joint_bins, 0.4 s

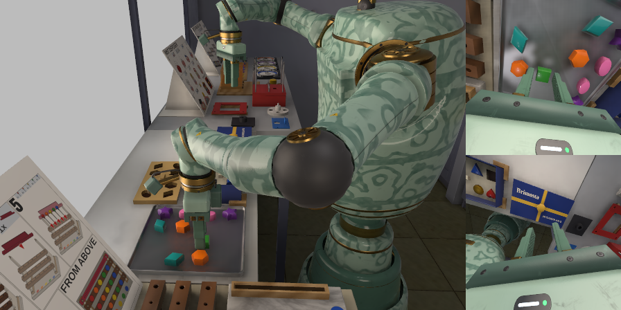R joints 122 66 -103 126 140 -112 66, 380 -281 1072, 0 0 -100, 50 -87 0, 36. L joints 87 58 -98 115 105 -93 90, 425 265 890, 0 0 -100, 6 -100 0, 37. Torso joints 324. Base. Camera 332 873 1367, 4 -90 -43, -100 -3 -1

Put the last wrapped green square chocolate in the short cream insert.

128 128 128 128 128 128 128 83 126 127 128 127 126 129 127 86 128 128 128 128
